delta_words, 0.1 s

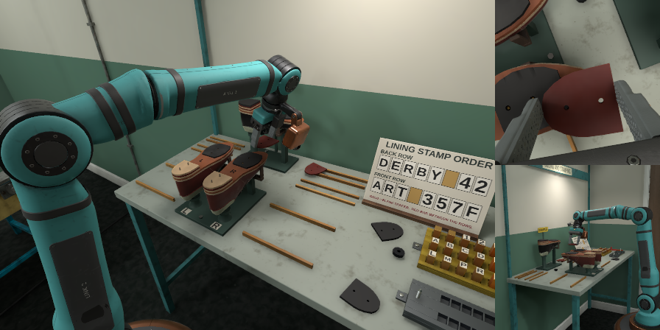R 21 409 823, -24 94 25, 71 0 70, 72. Camera 611, -4 52 85, 100 7 0

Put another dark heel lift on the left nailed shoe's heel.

R left 70 up 12 near 24 ccw 2 close 11
